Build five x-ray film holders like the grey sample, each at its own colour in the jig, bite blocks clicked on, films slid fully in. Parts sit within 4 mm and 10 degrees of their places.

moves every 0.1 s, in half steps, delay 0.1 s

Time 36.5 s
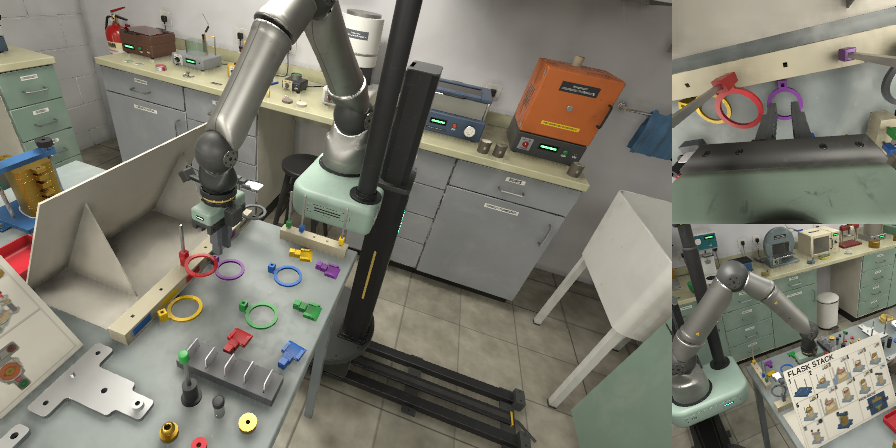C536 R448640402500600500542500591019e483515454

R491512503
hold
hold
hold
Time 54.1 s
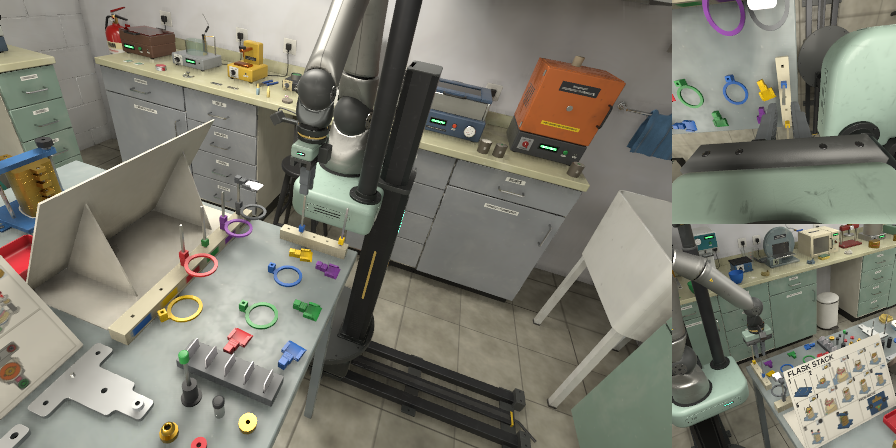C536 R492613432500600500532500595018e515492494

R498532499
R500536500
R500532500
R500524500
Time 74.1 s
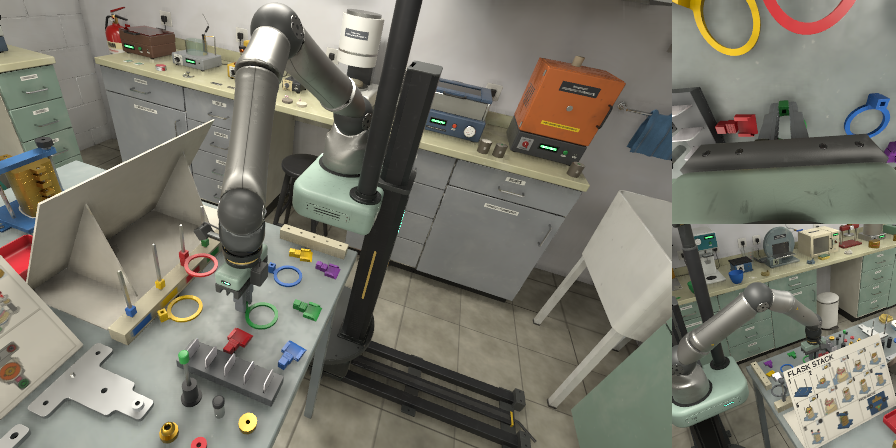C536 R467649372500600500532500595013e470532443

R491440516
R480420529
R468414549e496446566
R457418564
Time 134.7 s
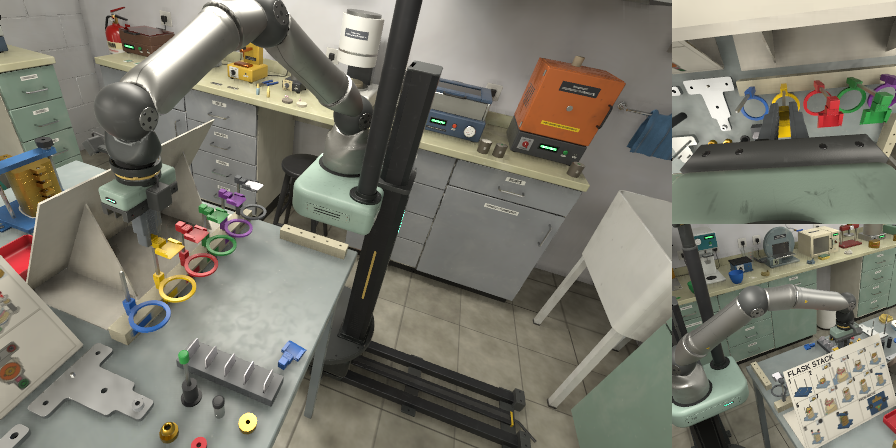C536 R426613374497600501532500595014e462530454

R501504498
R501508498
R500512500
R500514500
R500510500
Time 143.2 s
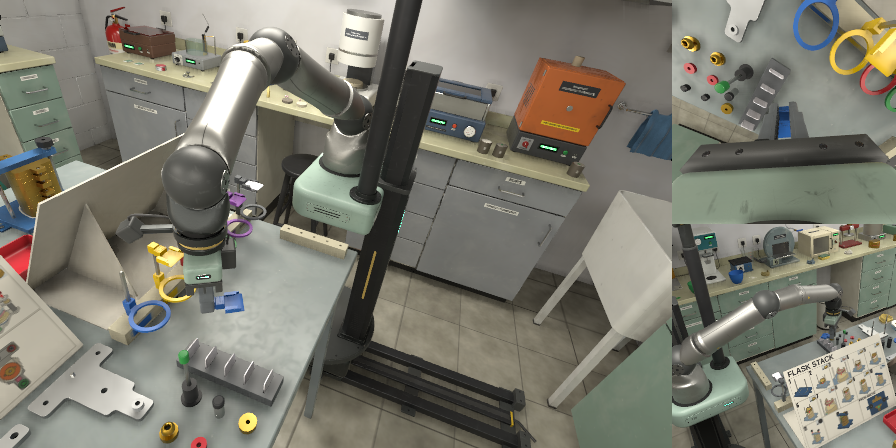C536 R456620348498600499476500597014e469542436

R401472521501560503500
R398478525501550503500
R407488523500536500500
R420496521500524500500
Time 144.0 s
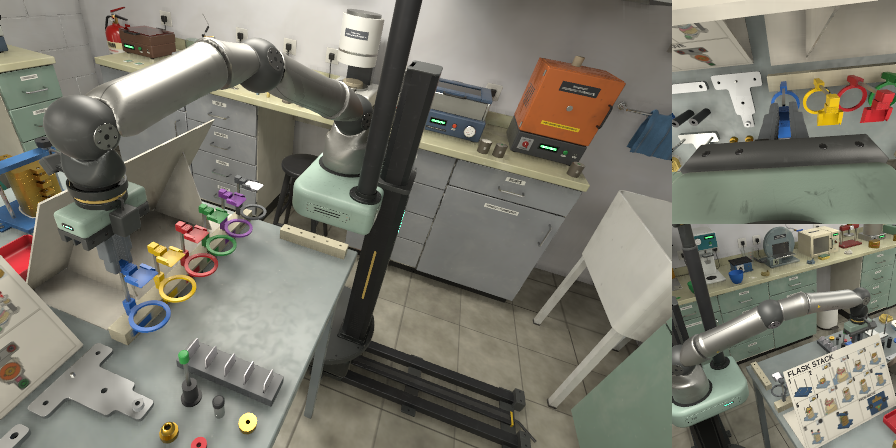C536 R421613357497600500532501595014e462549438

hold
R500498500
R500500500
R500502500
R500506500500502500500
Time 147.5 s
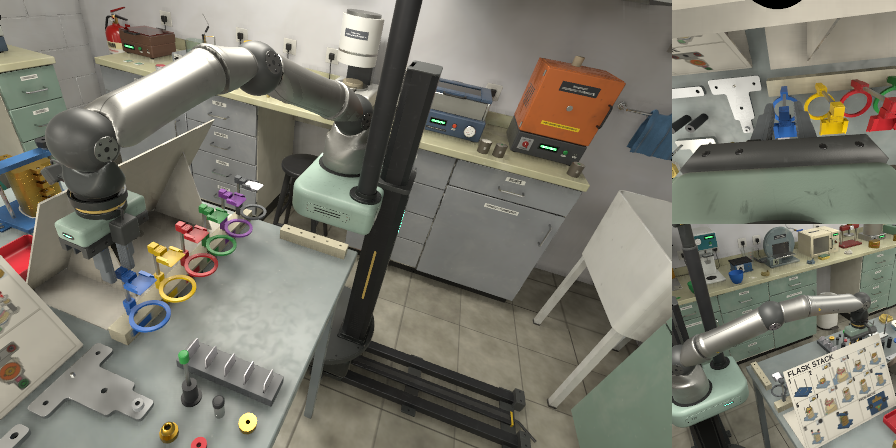C536 R420618357497600501533501594027e461550438

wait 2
R503482499
R508464496500500500488
R527456487e512490495
R544460480500496500500
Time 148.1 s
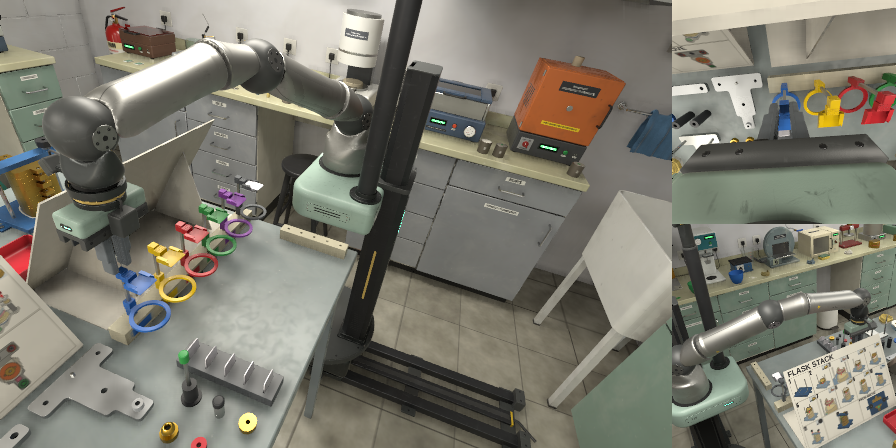C536 R422613356497600501533501594015e462549438

R549478478501486498500
R548500480501470498500
R544514480500446500500
R541518482500424500500
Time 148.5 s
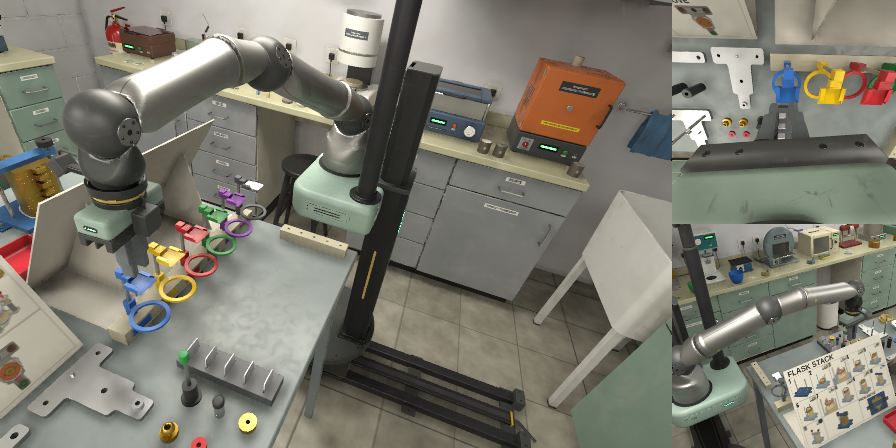C536 R432610351497600500516500599015e466547436

R535520482501412498500
R530522484501408498500
R529524486501408498500
R529526488501410498500e491520495
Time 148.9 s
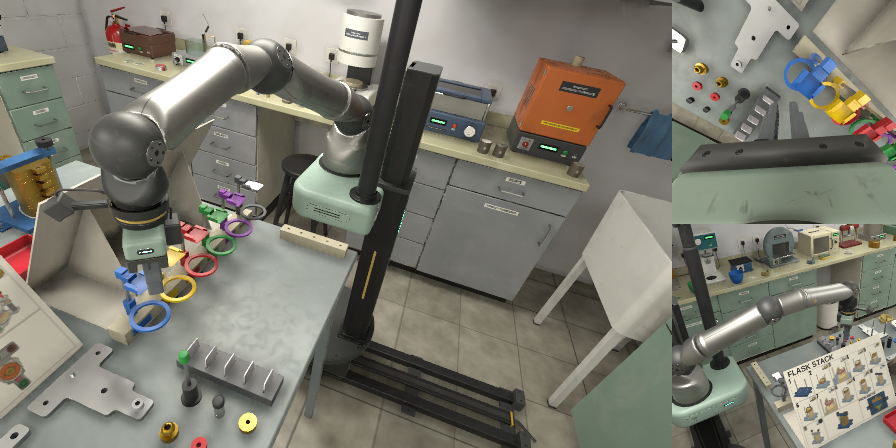C536 R440614348498600499450500587015e466548435

R529530488501414498500
R526534489503424499500
R529538486502444501500
R529546486500466500500
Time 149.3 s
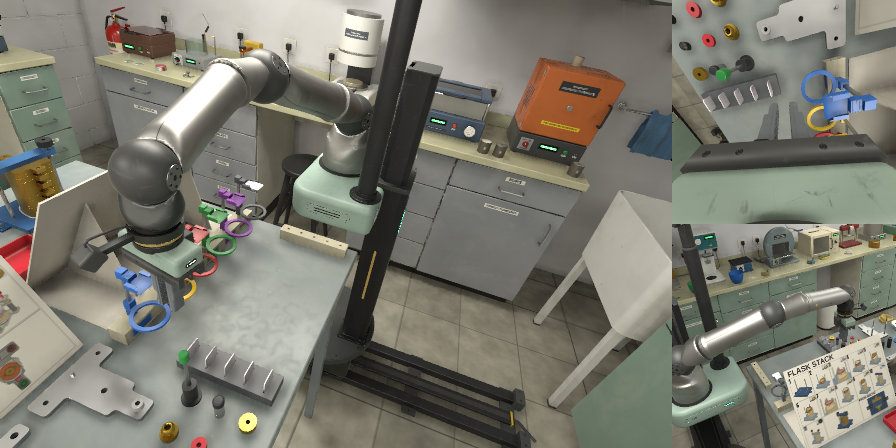C536 R446621345500600500409500542015e465552433

R526558489500484500500
R522568490
R515556492
R507534498
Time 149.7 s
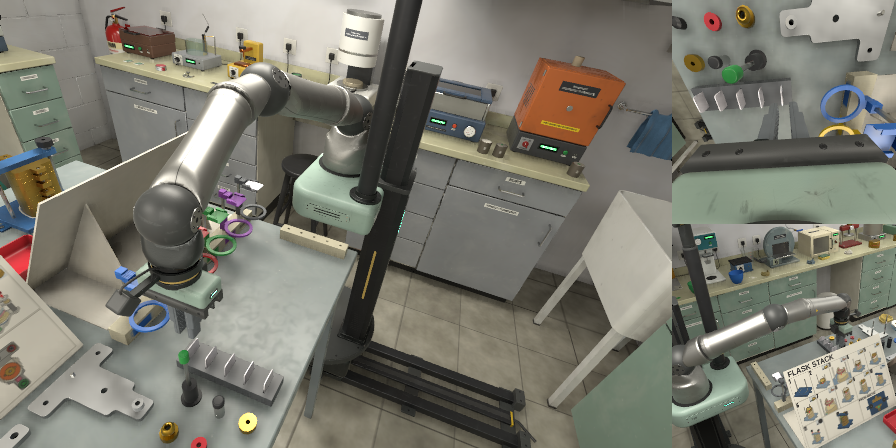C536 R452634342500600500405500532015e466557430

R500516500
hold
hold
R500500500
R500502500
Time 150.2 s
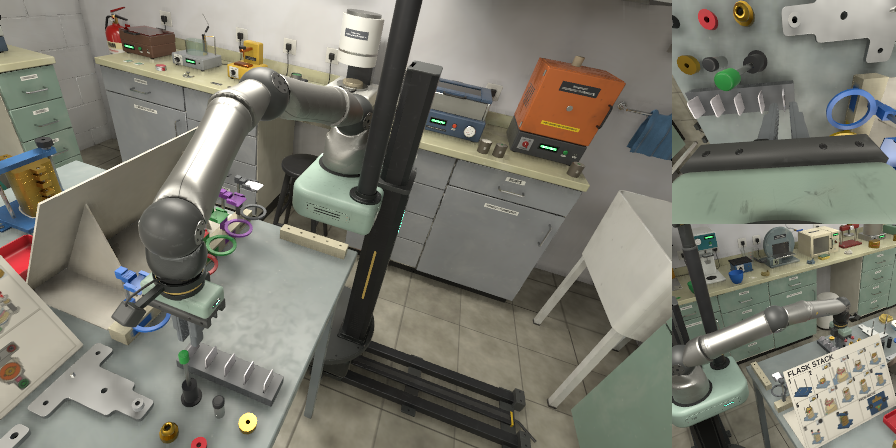C536 R452637342500600500405500532015e466559429

R500510500
R500518500
R500520500
R500518500
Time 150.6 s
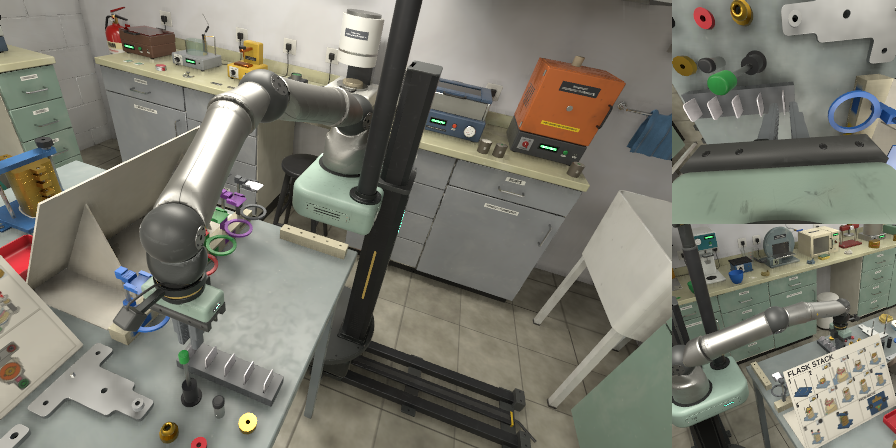C536 R452640342500600500405500532015e466560429

R500514500
R500508500
hold
R500500500500500500486
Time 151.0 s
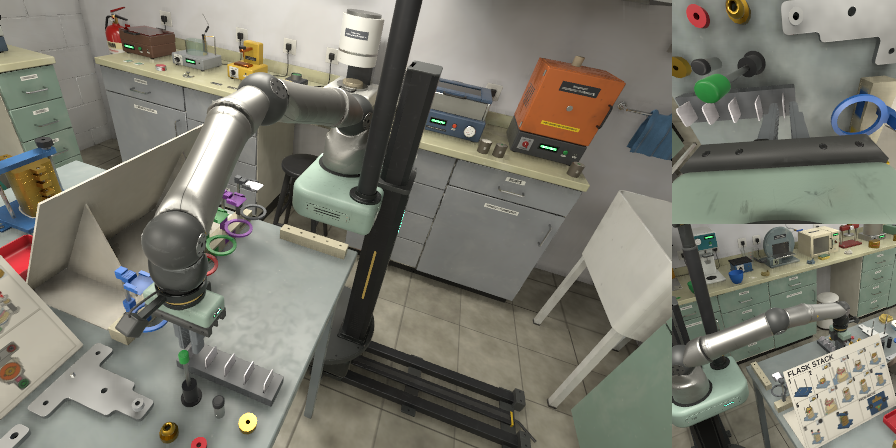C536 R452643342500600500405500532015e466562429

hold
hold
hold
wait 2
R500484500
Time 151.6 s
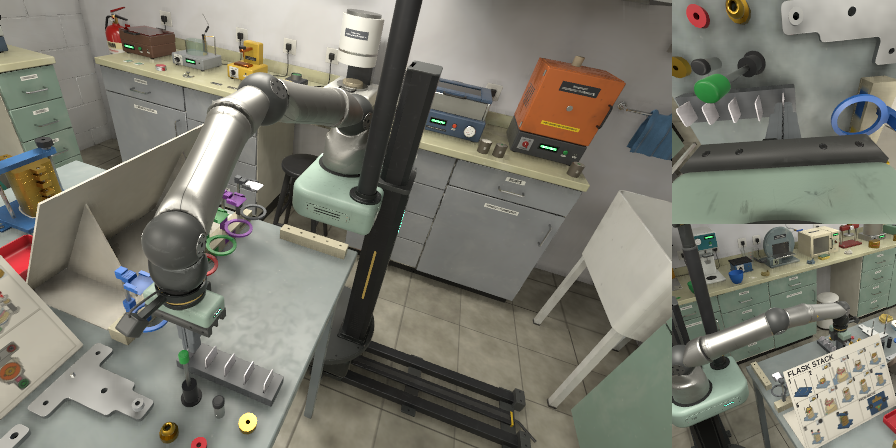C536 R452643342500600500405500532001e466562429

R501464503
R504442514501500504500e497460516
R508430528505500512500e502440526
R516432555510500528500
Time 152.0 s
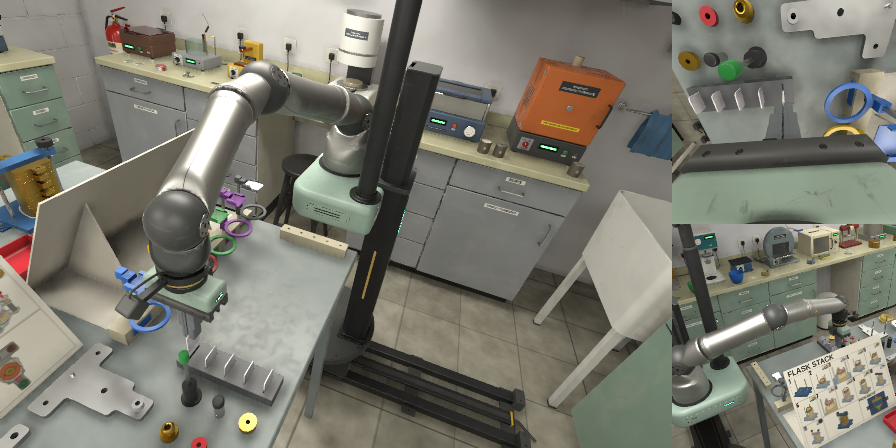C536 R452633344497600501405497532001e466557431

R525446581516500543500
R525462594519500552500
R523476593521500559500
R520482590524500564500e576446499
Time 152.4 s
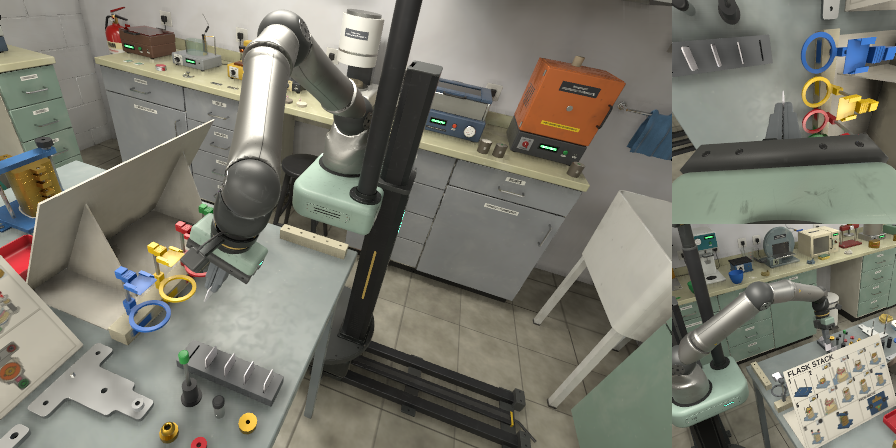C536 R457622362464593512412462530001e474535438

R520484590523500566500e575466488
R518488589523500568500e574484479
R521488588525500569500e570502472
R522490589525500569500e563516465
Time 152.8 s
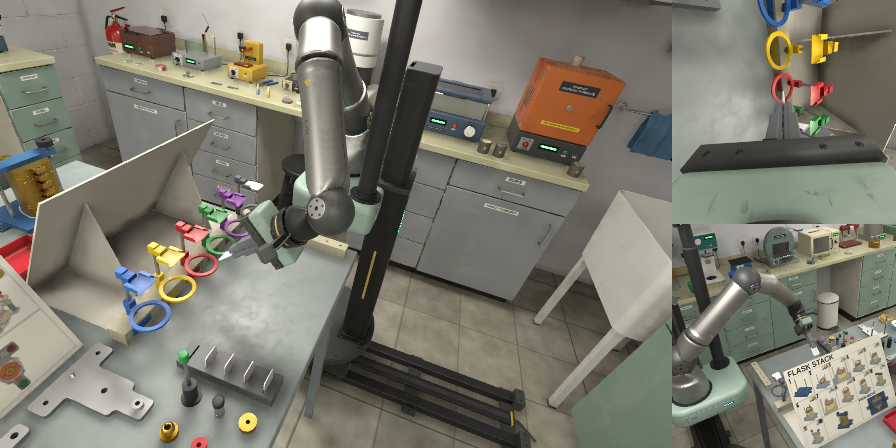C536 R462619382425561525443420519001e490526436

R524492591521500565500
R525496596521500559500
R522500597519500554500e554534462
R516502591515500540500e542528471
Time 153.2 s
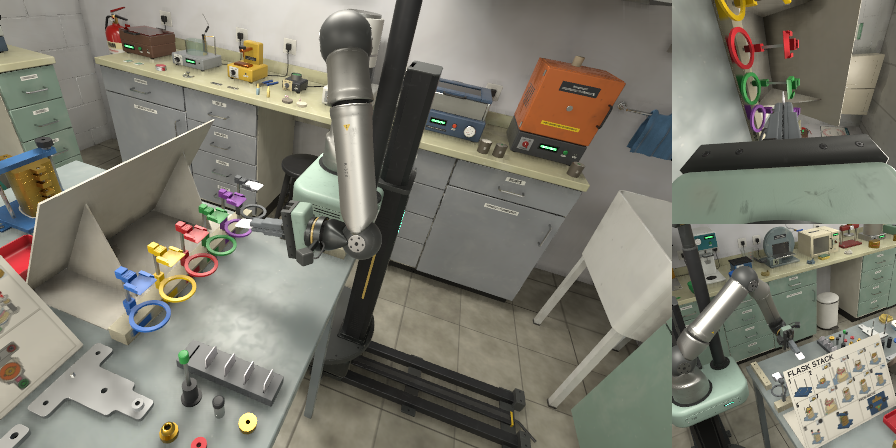C536 R467617402406516531485401505001e503530429

R507504580509502526500
R493506556504502514500
R488506532
R491504514
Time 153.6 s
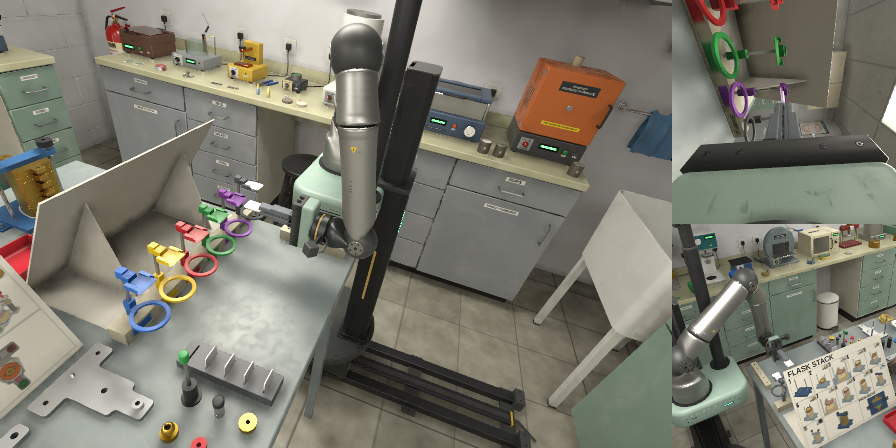C536 R467618417405498531502400499001e508534425

R497500503502502501500
hold
hold
R496502501
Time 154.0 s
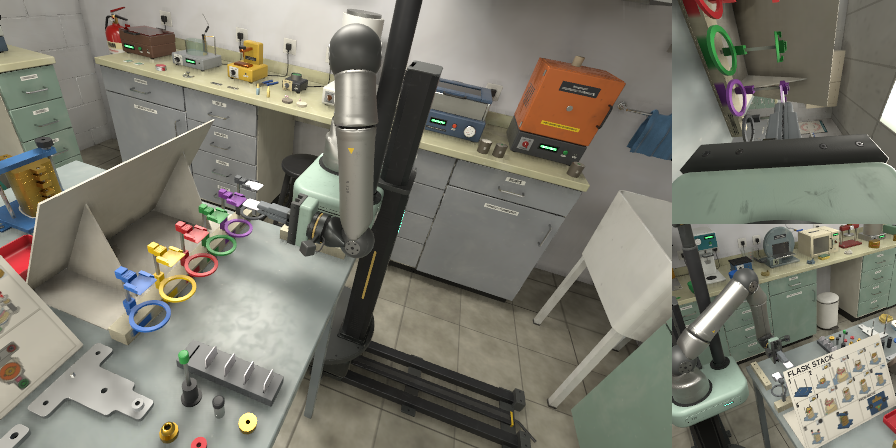C536 R467618418405497532503400498001e508534425

R489502501e508496500
R482500505
R477498507
R472498508e500492506
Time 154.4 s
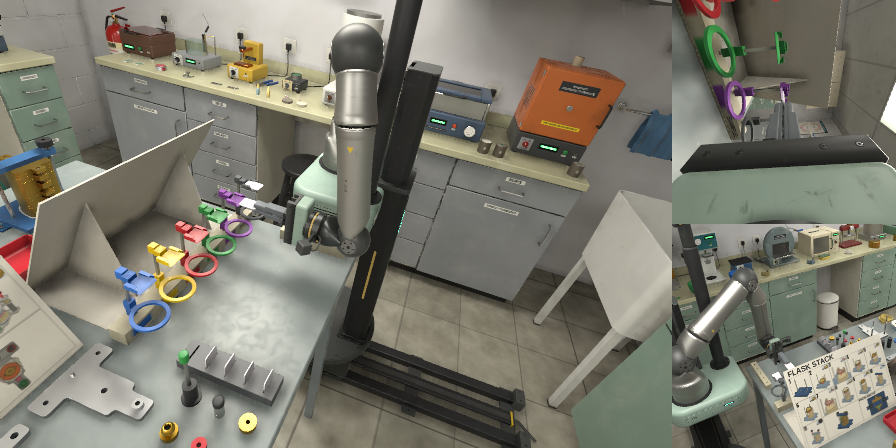C536 R464618419405497532503400498001e508534425

R472498508e500490506
R476498509497498497500e493486510
R476498511496500492500
R485496508497500491500
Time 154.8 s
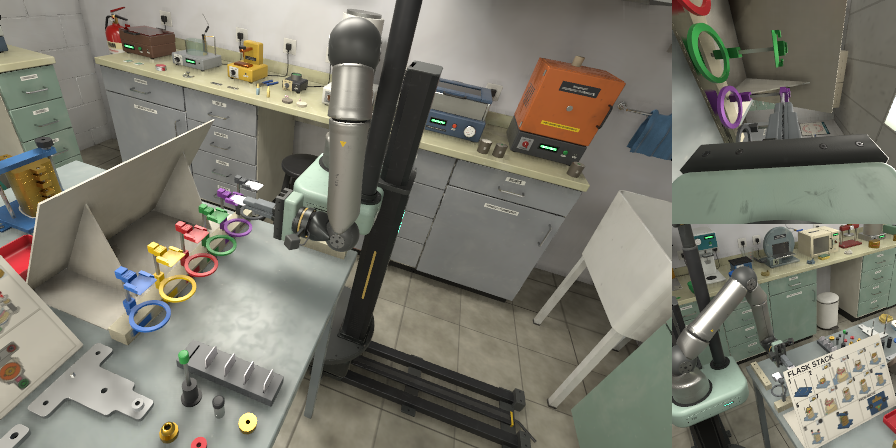C536 R458618421405499531501400500001e507532427

R491496503496500492500
R493498502499500496500
R498500499
R505502497501500504500
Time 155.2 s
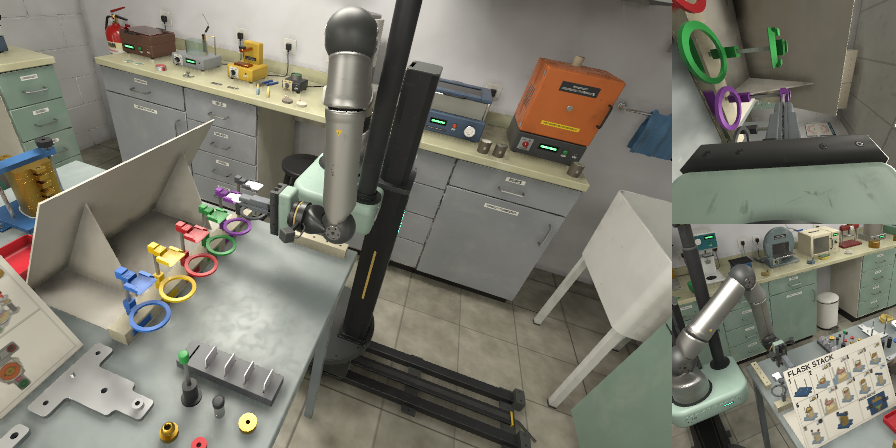C536 R456617422405504532496400501001e505529430

R509504497501500509500
R509506497503500509500
R507504498502500507500
R504502499
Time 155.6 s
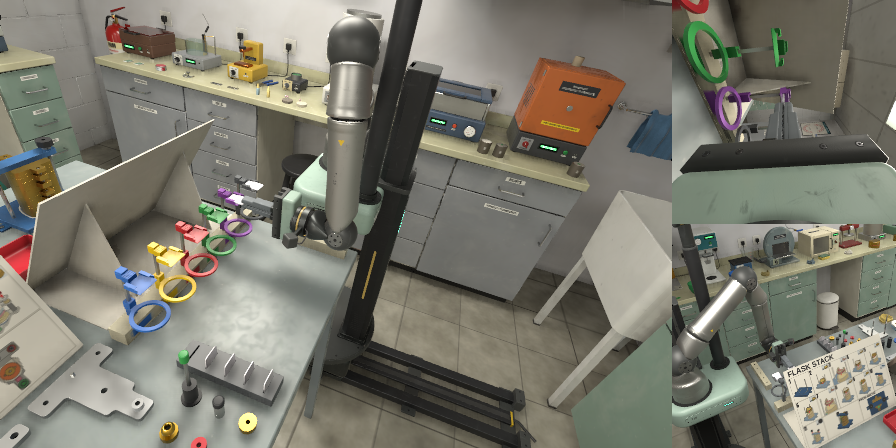C536 R457618421405498532502400500001e506532427

hold
hold
hold
R500500500502500501513
hold
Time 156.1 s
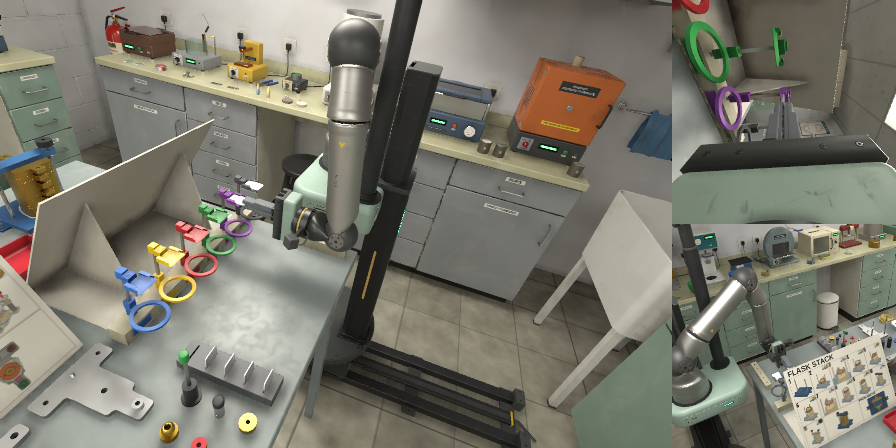C536 R458618421405497532502400500001e507533426

hold
hold
hold
hold
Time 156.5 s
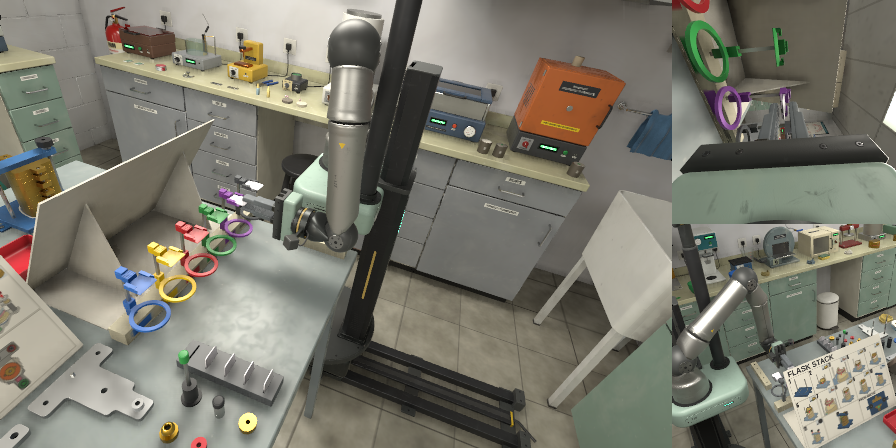C536 R458618421405497532503400499014e507533426

hold
hold
hold
R514500494
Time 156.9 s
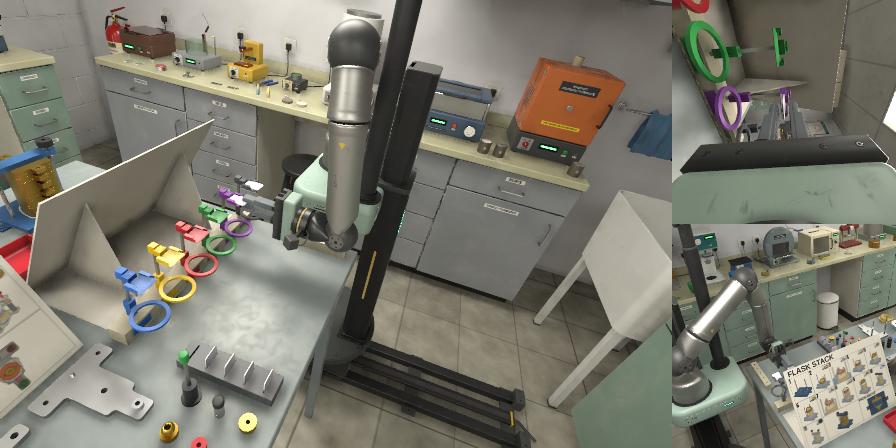C536 R458618421405497532503400499014e507533426

R530502484498500499500
R538502458496500492500e502500501
R534502433495500482500e494494506
R519502414489500467500
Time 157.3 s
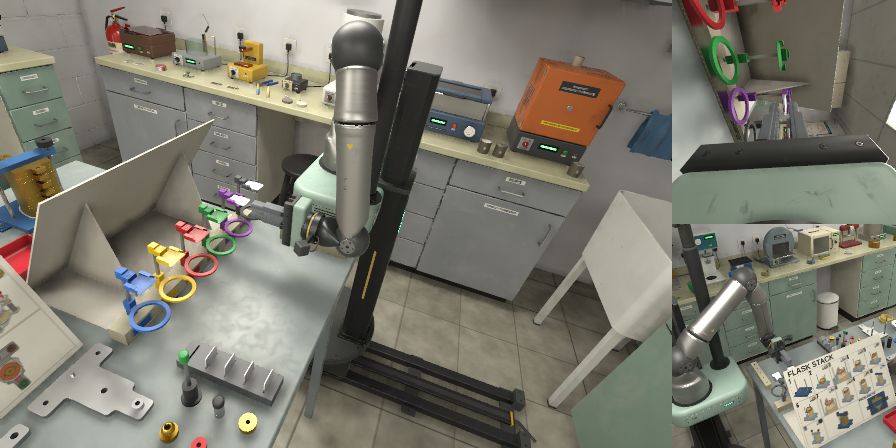C536 R464619414405502532498400501014e508533426

R508506402485500455500
R497510403481500446500
R492514405481500440500
R491514409478498437500
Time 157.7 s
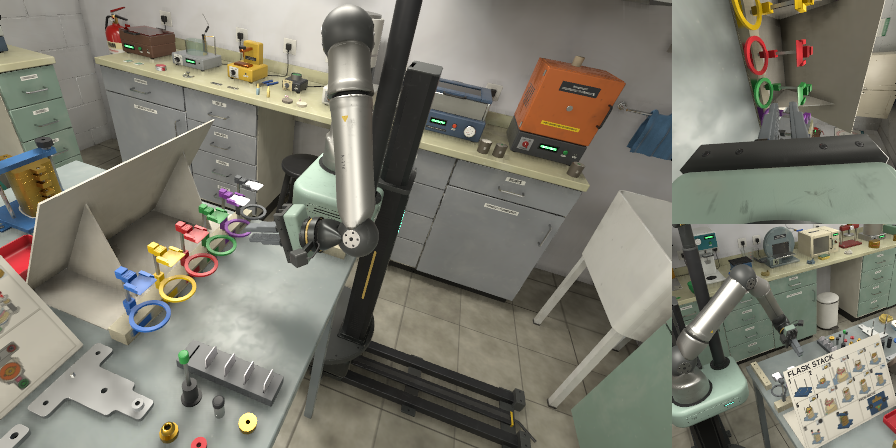C536 R465620393413539530463408513014e503528430

R492516412477498434500
R492518412477500434500
R493520410479500435500
R493520408479498435500
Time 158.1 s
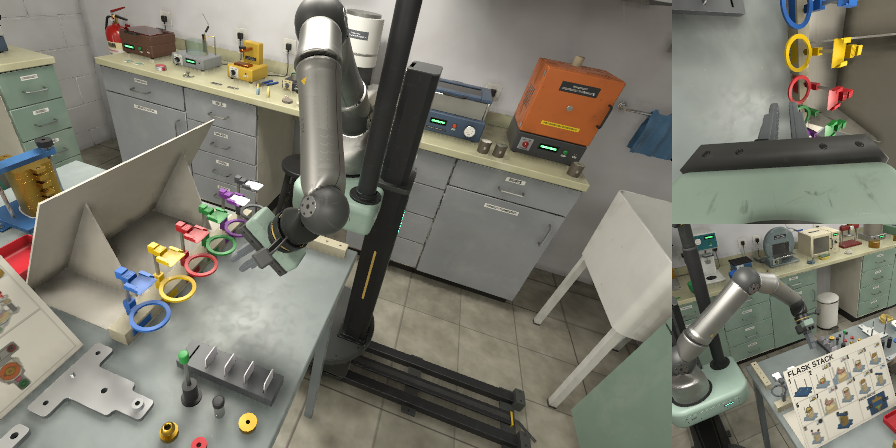C536 R464624374443579520425439526014e491526436

R493520408478500437500
R490526405478500443500
R488532404480500450500
R491538415487500462500
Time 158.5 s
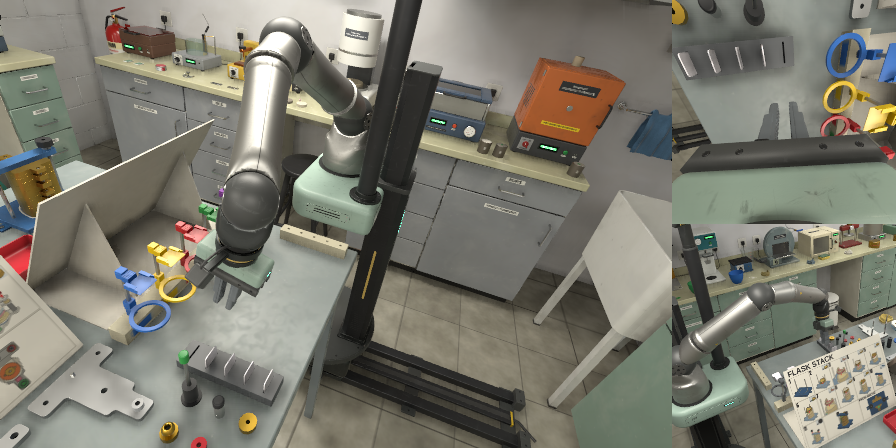C536 R462629353483598506407482532014e475537435

R492542431491500476500
R496536453493500487500
R498524474497500495500
R499514491
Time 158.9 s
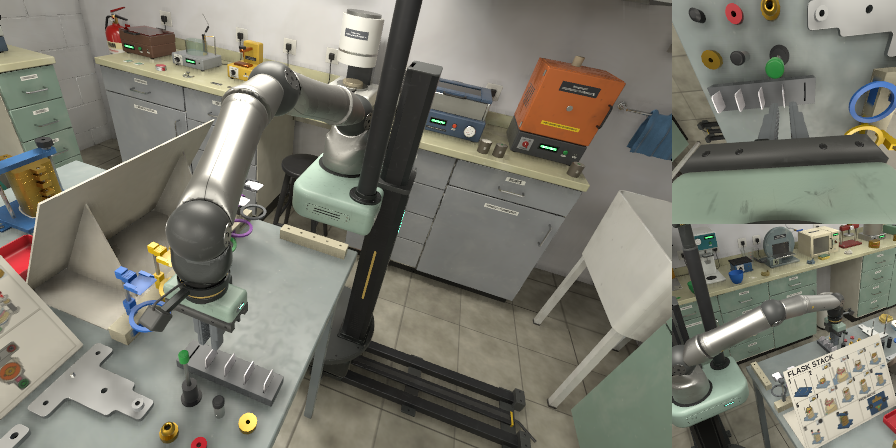C536 R461636340500600500405500532014e471555427

hold
hold
R500500500
R500502500
R500510500
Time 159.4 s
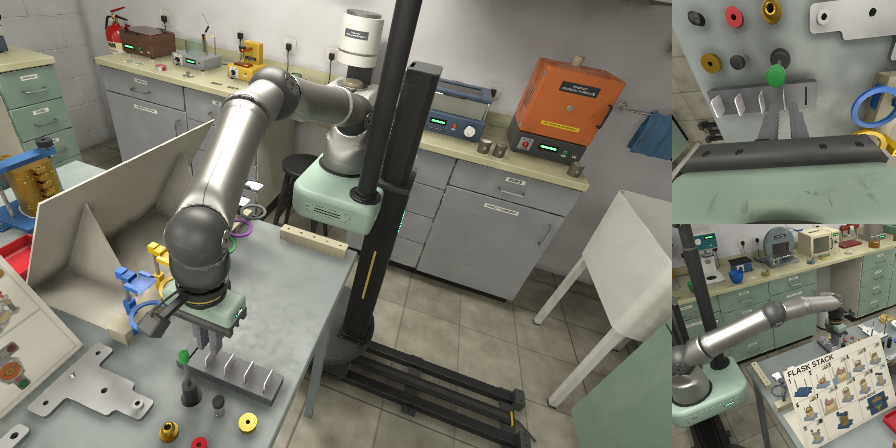C536 R461637339500600500405500532014e472558426

R499518502
R499520502e489512501
R500520500e491514501
R498514499
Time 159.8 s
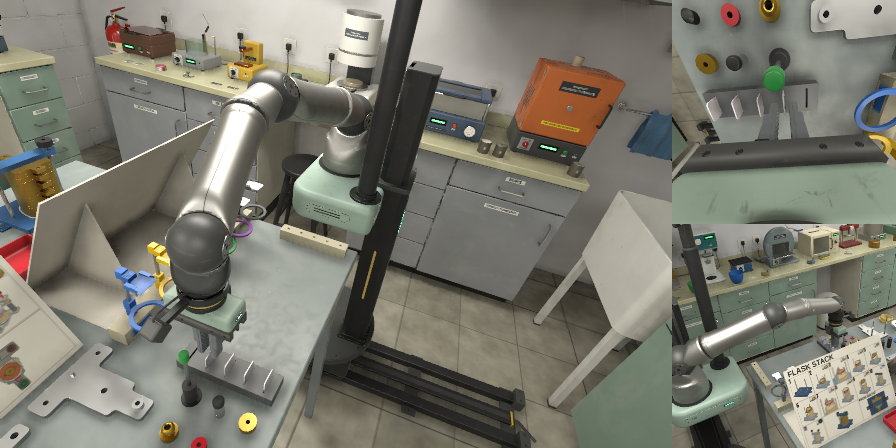C536 R461641339500600500405500532014e471559426

R500508500
hold
R500502500
R500500500500498500486
